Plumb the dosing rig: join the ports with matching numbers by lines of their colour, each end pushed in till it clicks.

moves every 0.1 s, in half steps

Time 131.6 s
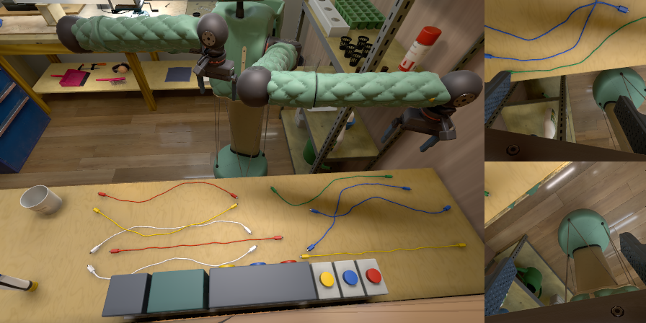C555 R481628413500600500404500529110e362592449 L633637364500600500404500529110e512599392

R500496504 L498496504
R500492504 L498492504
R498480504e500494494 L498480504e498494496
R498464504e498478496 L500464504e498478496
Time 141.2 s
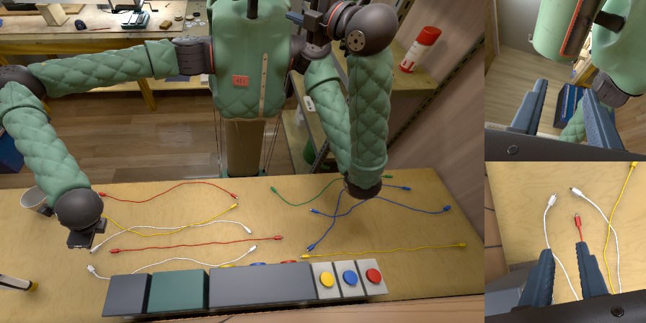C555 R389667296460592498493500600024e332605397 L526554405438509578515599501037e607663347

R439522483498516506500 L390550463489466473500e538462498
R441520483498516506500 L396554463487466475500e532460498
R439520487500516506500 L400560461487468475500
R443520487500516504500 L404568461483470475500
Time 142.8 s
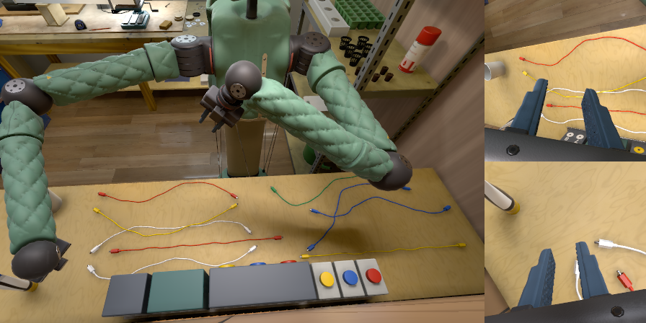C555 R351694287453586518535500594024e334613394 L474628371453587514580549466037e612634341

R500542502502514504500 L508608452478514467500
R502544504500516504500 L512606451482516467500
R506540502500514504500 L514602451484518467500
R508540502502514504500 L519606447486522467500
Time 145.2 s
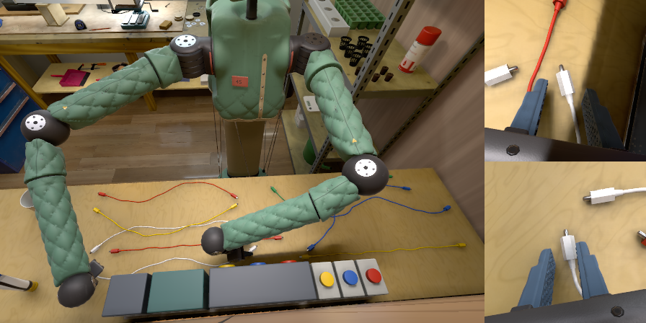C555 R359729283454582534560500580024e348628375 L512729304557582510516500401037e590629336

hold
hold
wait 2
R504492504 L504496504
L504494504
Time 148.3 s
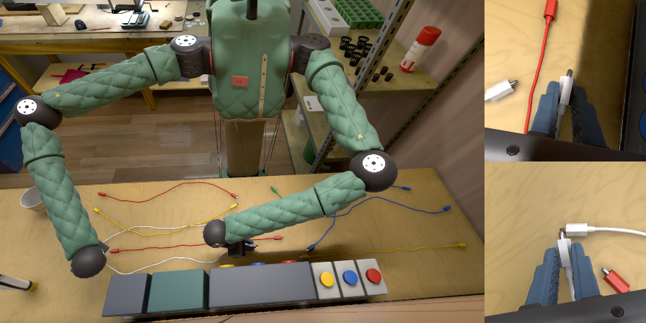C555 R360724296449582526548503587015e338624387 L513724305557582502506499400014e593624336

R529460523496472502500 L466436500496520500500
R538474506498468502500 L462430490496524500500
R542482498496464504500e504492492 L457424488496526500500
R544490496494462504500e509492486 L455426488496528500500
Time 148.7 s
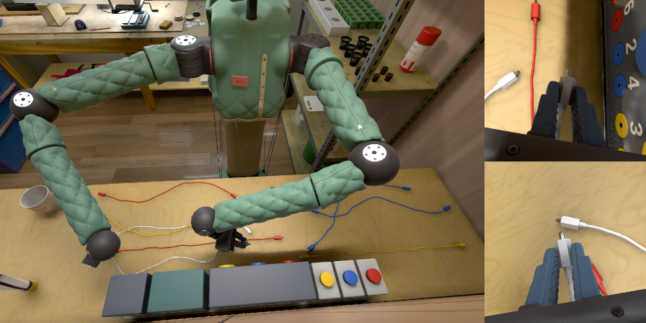C555 R368718298442581509524507597015e336621391 L504709304556582489487495401014e589615335

R544494496494462502500 L455438488496528500500
R545494490494462500500 L453454488496528502500
R547498484494462500500 L453474488496528502500
R547496478494460500500 L451488486494528502500
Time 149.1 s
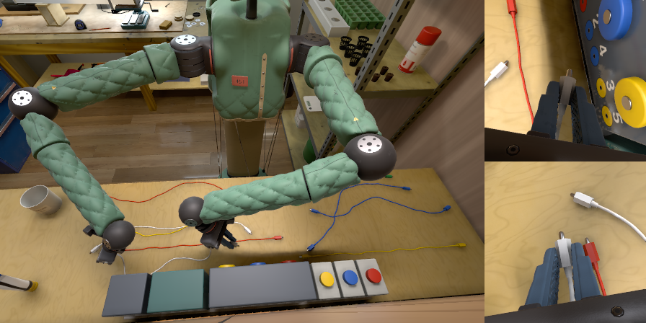C555 R376718296442581492501510599015e335620391 L495701301553582478470493405014e582607335

R547498476494460500500 L453496486494528502500
R547498478494460498500 L453500488496530502500
R547496482494462498500 L452496492496530504500
R545494488494462498500 L452496496496528504500
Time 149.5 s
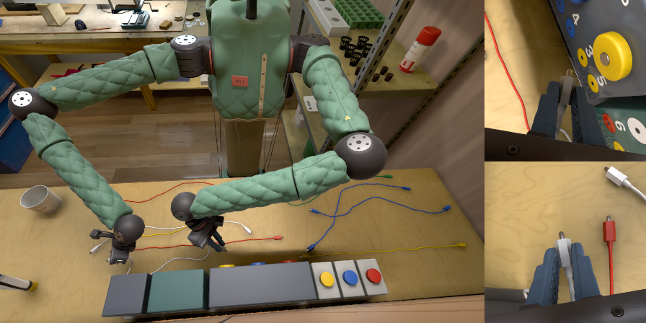C555 R386718291449581471470515594015e335620391 L483701298545582463449489415014e576606334

R547496490494460498500 L452496498496528504500
R544496494494460496500e500498500 L452496496496528502500
R544498496494460496500 L452496494496528504500
R544496498494460496500 L452498496496530504500
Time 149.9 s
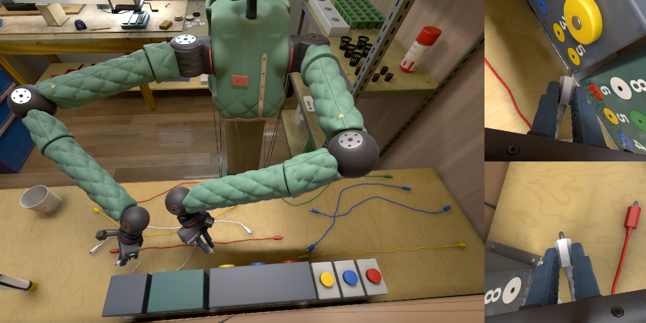C555 R395718289461580455445519581015e334619393 L473701297535581453434486426014e570604334

R546498500494460496500 L452498496496530504500
R544496502494462496500 L454496496496528504500
R542496506494462496500 L456496496498528504500
R540496506496460494500 L456498496498528504500
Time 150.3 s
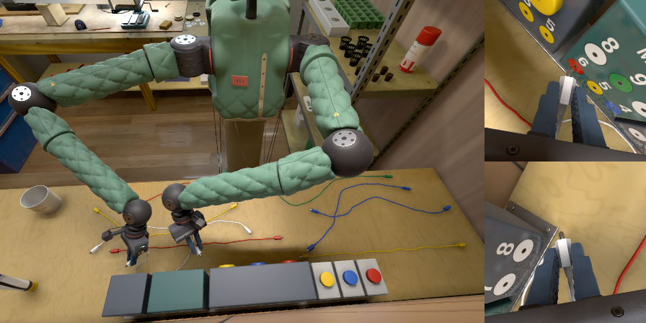C555 R402718289475580445428523566015e332620397 L464701295524581446422483440014e567603335

R540496506496460494500 L458498496498528504500
R538498506496460494500e496496508 L458496496496530506500
R536498508496462494500 L460496496498528506500
R538496506498460494500 L458496496498528506500
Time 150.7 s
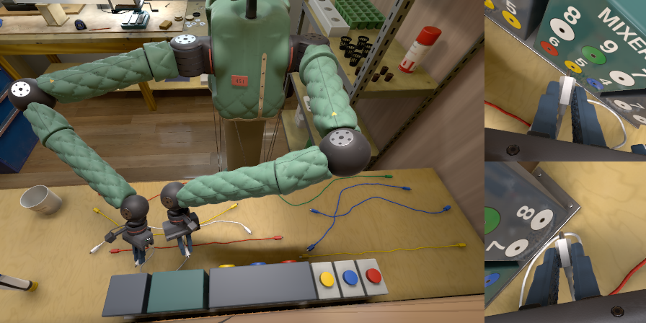C555 R411718290497579438413528540015e329619402 L454701294509580441411480459014e565603335

R540496506498460494500 L458498496498528504500
R542498504498460494500 L458498496498530504500
R540500504498460494500 L458500492498530506500
R538506496498462494500 L463506486500526506500
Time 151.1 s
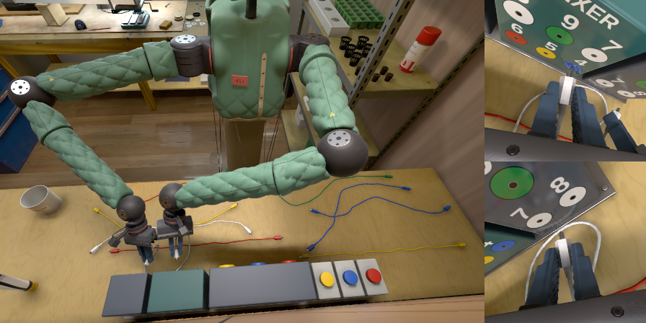C555 R418718290515578439407532517015e329618403 L446701293496580440406477476014e564604335

R535512488500466494500e515510473 L469512479500524504500
R527516481500472494500e518510467 L479516477500520504500
R517518481500478496500e520502463 L489516477498516504500
R511512484498486498500e520492463 L497512484498510502500
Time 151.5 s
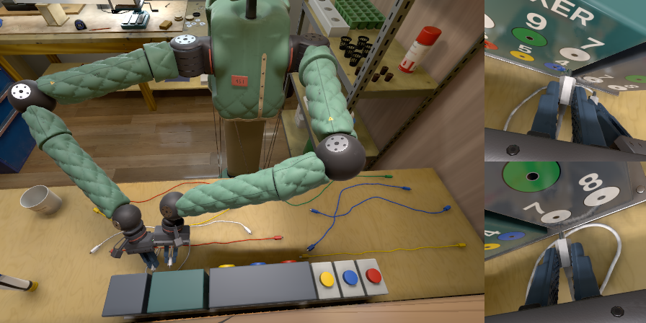C555 R423723286532577444407535496015e330619400 L441705287484579441404474491014e564607334

R508506490e517496469 L498508492500506502500
R506502498500498500500e515498473 L500502498
Re511500480
hold
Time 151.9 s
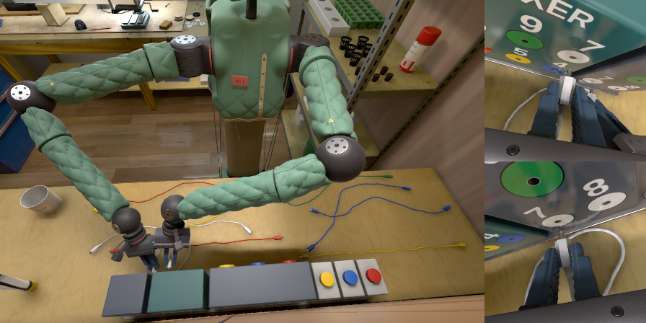C555 R423723285533577445407536494015e331618398 L440706286483579441404474493014e565609334

hold
R502498502
hold
R504500502
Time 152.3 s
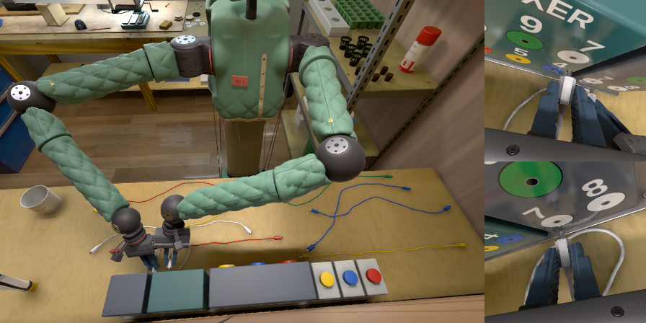C555 R423724284533577445407536494015e332618398 L440706286483579441404474492014e565609334

L504498502
hold
L504496502
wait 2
R504498500500498500500 L502494498
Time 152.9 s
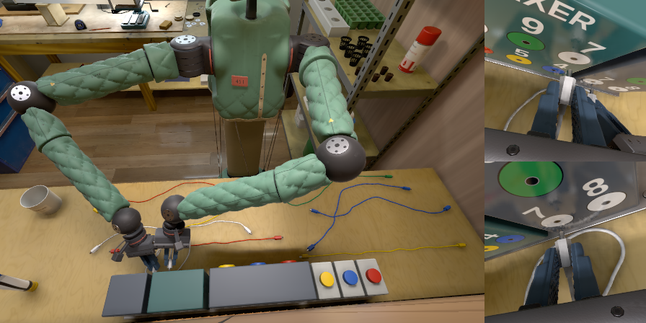C555 R423724284533577445407536494015e332618397 L441706286483579441404474492014e565609334

R504496494 L500492494
R504494492500498500500 L502492490
R504496492 L502494490
R504496492 L502496490
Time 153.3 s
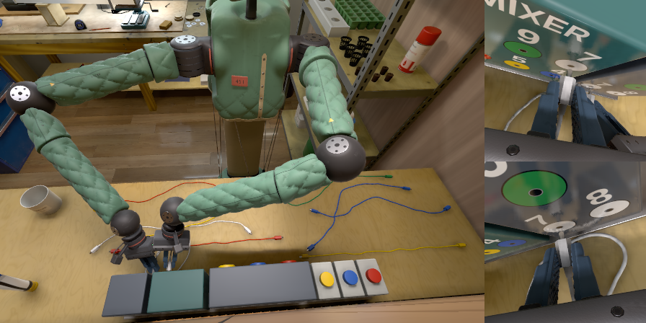C555 R424724282534577445407536493015e332618396 L441706284483579441404474492014e565609334

R504496492 L502496492
R505496488 L502496490
R505498486 L505496486
R505498484498500500500 L503496482498500500500
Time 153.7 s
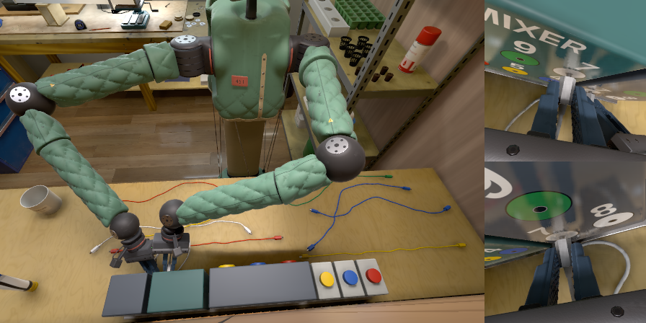C555 R424723280534577445407536493015e334617394 L441706282483580442404474492014e565609334

R505498484496500500500 L503496480496500500500
R505498482496502500500 L503496480494500500500
R503498478496502500500 L503496476
R503498476 L503496474
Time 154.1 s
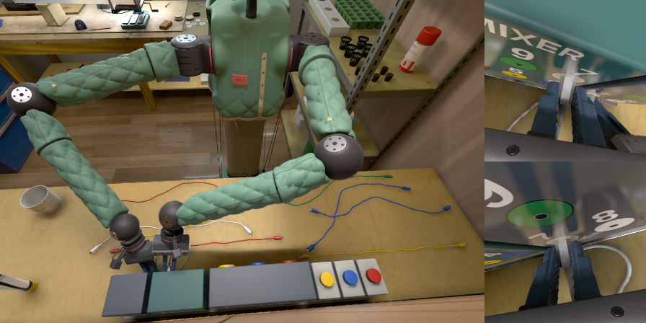C555 R424723279534576445407536493015e335618392 L441706281484579441404475492014e564610334

R503498478 L503496476
R503498484 L503496482
R502498490498502500500 L503496488496500500500
R502498496 L502496494498500500500
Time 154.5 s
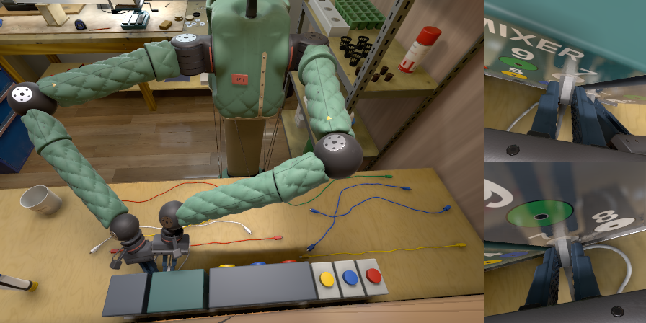C555 R424723279534576445407536493015e335618392 L441706281484579441404474492014e564610334

R502498502500500500500 L502496500
R502498504 L502496502
R504498506 L502496504
L504496504500500502500
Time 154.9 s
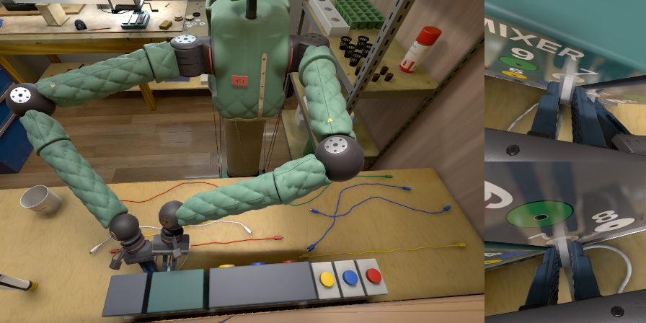C555 R424723279534576445407536493015e334618393 L441706281484579441404475492014e564609334

hold
L504496504500500500500
hold
R504498506500500500510 L502496504500500500510
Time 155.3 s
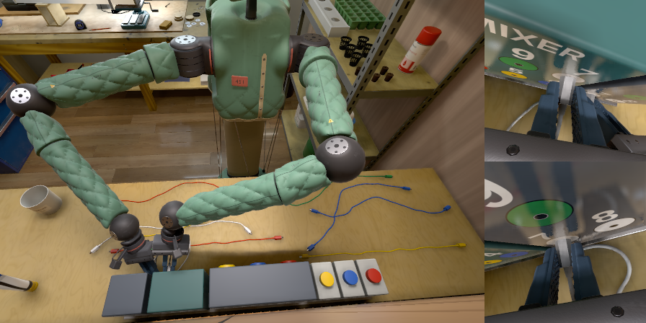C555 R424723279534576445407536493015e334618394 L441706281483579441404474493014e565609334

hold
hold
hold
R502494504 L502494504
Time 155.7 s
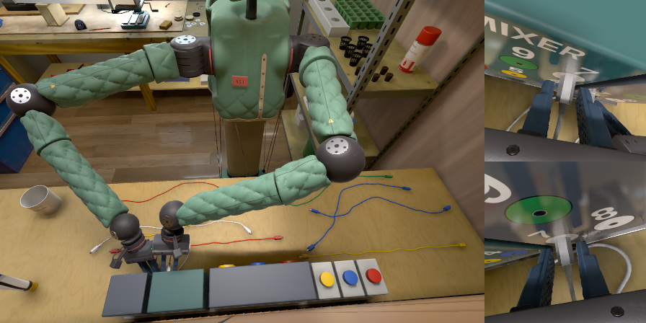C555 R424724280534576445407536493025e333618394 L441706281483579441404474493024e565609334

R502488506 L506488508
R500478510e502498498 L507478516
R491460520500506502500e491506520 L513466531500494498500
R481442529500514504500 L518458541500486498500
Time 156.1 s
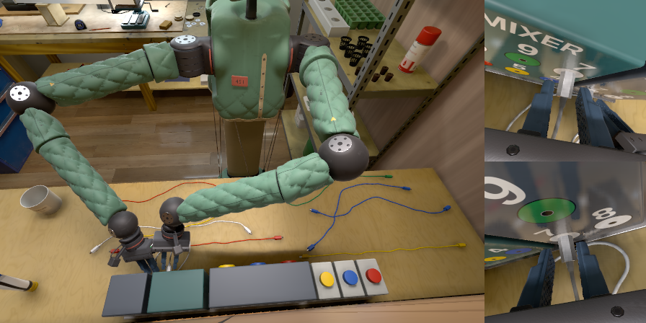C555 R423720281533576444407536494025e332618397 L442702283484579441404474492024e566606334

R466426540500524504500 L526460551500476498500
R456416550500532506500 L531468554500468496500
R445418555502538506500 L536482552500464494500
R441428553502540506500 L534492546502462494500
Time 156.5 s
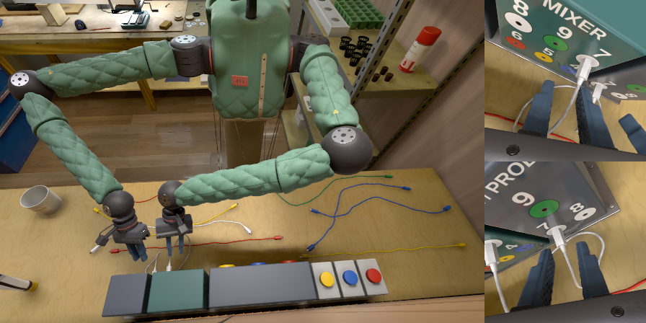C555 R414704290518577439406532514025e325617412 L448696293498580439407477472024e565601335

R442450547502540506500 L536498544502460496500e470506501
R446472543502540508500 L536500544502460496500
R448486540502540508500 L536500544502462494500
R448494542504540506500 L536500548502460494500
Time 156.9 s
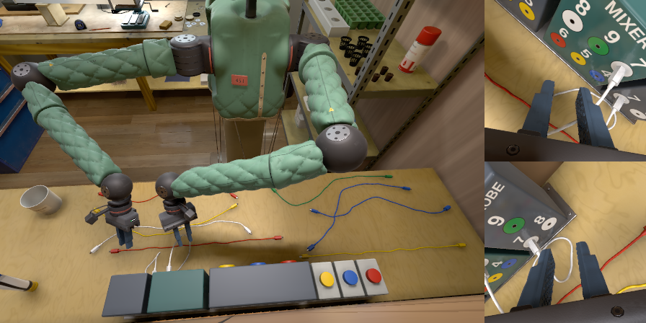C555 R403697298499578438411528537025e321617422 L454696301515580442416479450024e562601335

R448498544504540506500 L534496548502460496500
R446498545504542506500 L536496550504460496500
R446496543504542506500 L538498548504462496500
R448496544506540506500 L538500548504460496500
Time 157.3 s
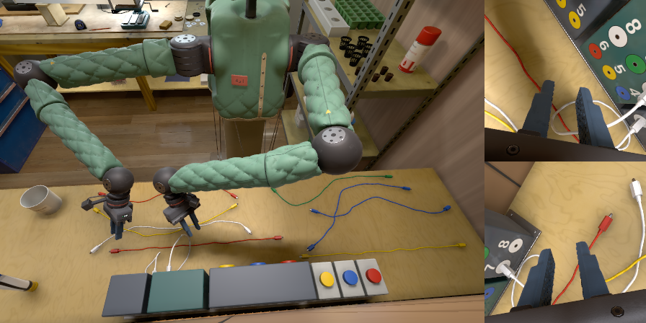C555 R392697307479580443425524561025e320618427 L460696310532581451432483429024e560603335

R448496544506542506500 L540500548504460496500
R446496543506542506500 L538498548504460496500
R444496543506542504500 L538498548504460498500e488494501
R446498543506540504500 L536498548504460498500e480474505
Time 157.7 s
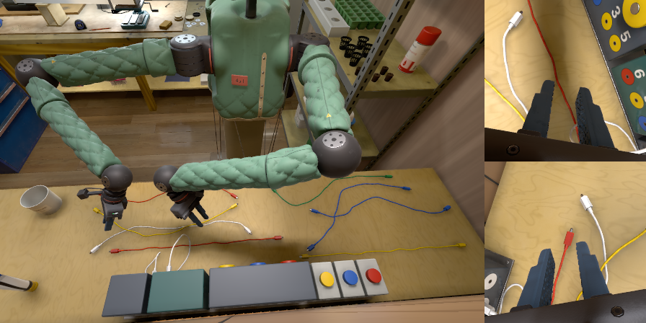C555 R381697315461580455445519581025e319619430 L468697319546581464454487412024e561605335

R444496545506542504500e500496500 L538496550504460498500e478460507
R446496545508542504500 L538498552506460498500e492478504
R446492541508540502500 L538494548506460498500e502494500
R448500544508542502500 L540502546506458498500e504496500
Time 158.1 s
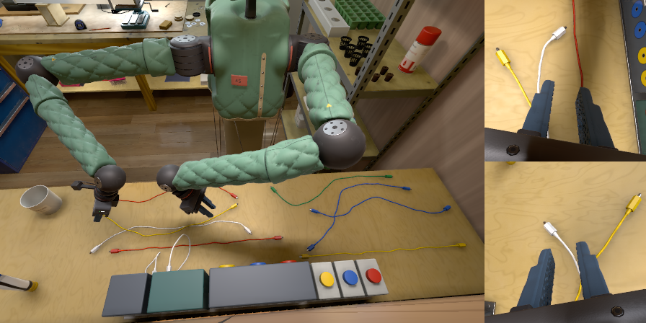C555 R369697324449581472470514595025e318618432 L475697329555582481481490402024e561598336

R448504544506542502500 L538506546504460500500e502488502
R446510543506540502500 L536512546504460500500e510504498
R444532545508540500500 L536534550506460500500e520536493
R446552541508540500500 L536556548506462500500e522558491
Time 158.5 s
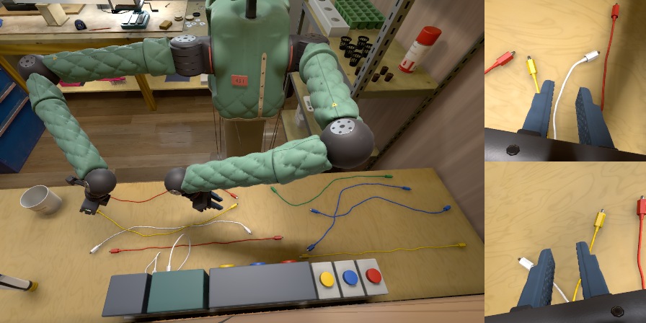C555 R356701333443582494502508600025e318619436 L483700339558582502512494401024e565597335

R448574542508542500500 L538576546506462502500e526572491
R450582540506540498500 L536584544504462502500
R458580534506538498500 L532584538504462502500
R469576529506536498500e505506472 L525578531504464502500e530594497
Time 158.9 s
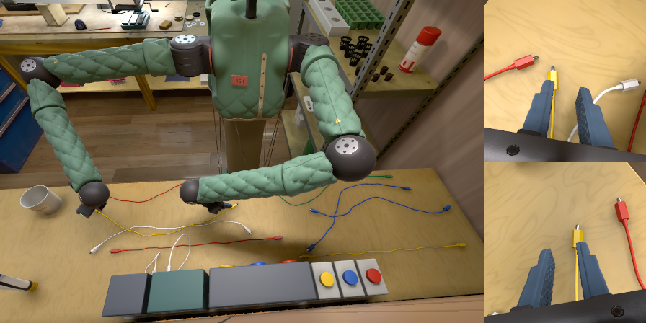C555 R345717341445582515530503595025e318621434 L490717348554582520539497408024e572611334

R483560519504530498500e512508453 L513562519504470502500e524586499
R493544512504524498500 L510546510502478502500e514562501
R500524502502516500500e510506458 L504528506502486502500e500540502
R500516504 L502516504502492500500
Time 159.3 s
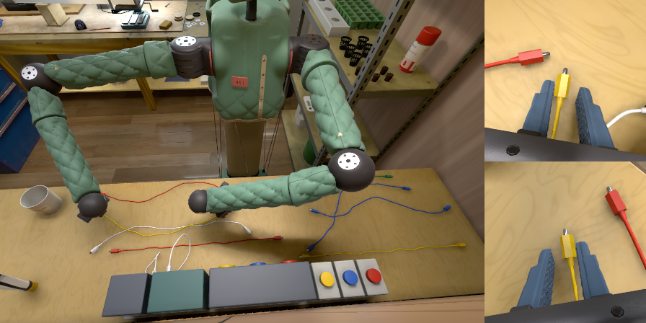C555 R343728343449582527547500588025e319623429 L492728350549582530554500416024e578623334

R502504502500504500500 L500504502500496500500
hold
R502494502
hold
